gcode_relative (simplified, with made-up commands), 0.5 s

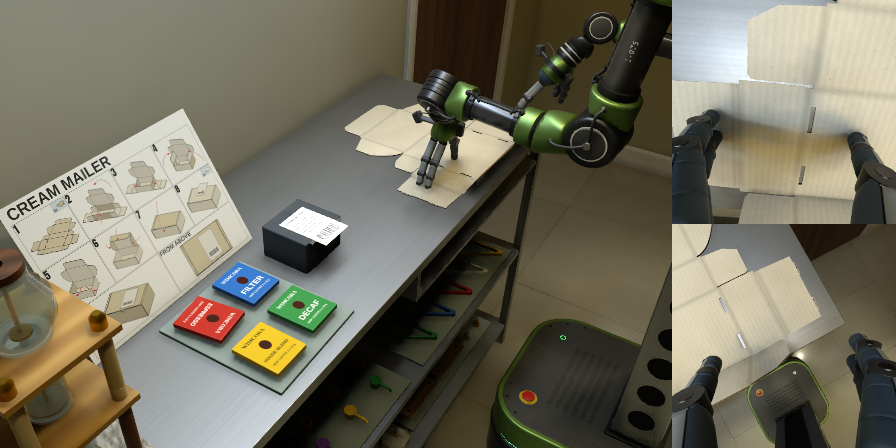R 359 -156 99, 33 -19 -92, -40 -91 5, 126, tips 0 -75 145, 12 74 147, -12 74 147. L 477 130 17, 6 2 -100, -2 -100 -2, 126, tips 0 77 145, 12 -73 147, -12 -73 147. Base. Camera -122 1429 891, 46 -66 -59, -82 -57 0

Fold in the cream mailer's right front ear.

T1 G91 G1 X-51.3 Y-47.0 Z-48.3 A-5.8 B-11.4 C-0.2 S126.1
T2 G91 G1 X-0.1 Y-0.6 Z0.0 A0.0 B0.0 C0.0 S117.5
T2 M100 (thumb) 0.0 -2.0 1.9
